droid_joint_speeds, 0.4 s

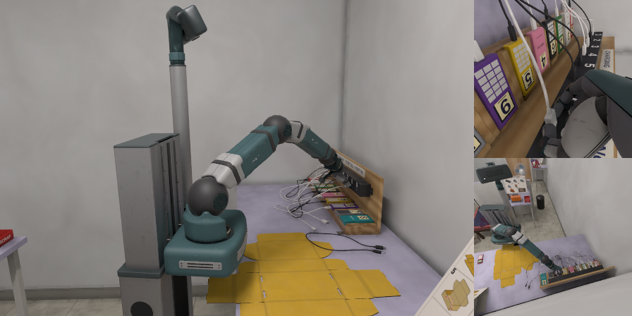R joints -52 56 63 8 -59, 565 616 145, 69 4 -73, -10 99 -4, 5, tips 17 33 107, 19 60 107, 7 45 62. Torso joints 590. Base. Camera 264 -845 580, -14 97 -20, 99 14 -3

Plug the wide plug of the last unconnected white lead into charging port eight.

[-0.01, -0.03, 0.06, -0.04, 0.00, 0.94, -0.004, -0.067, 0.043, -0.011, 0.063, 0.042, 0.000, 0.000, 0.000, 0.000, 0.000, 0.000, 0.000]
